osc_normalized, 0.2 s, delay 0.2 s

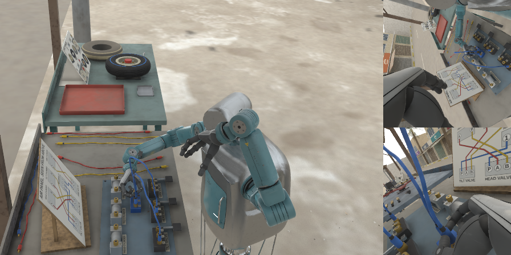R 412 -210 906, -33 85 -41, 94 33 -9, 2, tips 17 34 106, 19 58 108, 6 45 63. L 388 277 1392, 58 5 -81, 0 100 6, 96, tips 15 12 123, 21 -106 124, 4 -106 125. Base. Camera 886 1295 2153, -37 -79 -49, -92 40 7

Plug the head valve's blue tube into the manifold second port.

[0.000, 0.000, 0.000, 0.000, 0.000, 0.000, 1.00, 0.013, 0.016, -0.012, 0.004, -0.008, -0.012, 0.000, 0.000, 0.000, 0.000, 0.000, 0.000, 0.000, 0.000, 0.000, -1.00, 0.000, 0.000, 0.000, 0.000, 0.000, 0.000, 0.000, 0.000, 0.000, 0.000, 0.000, 0.000]
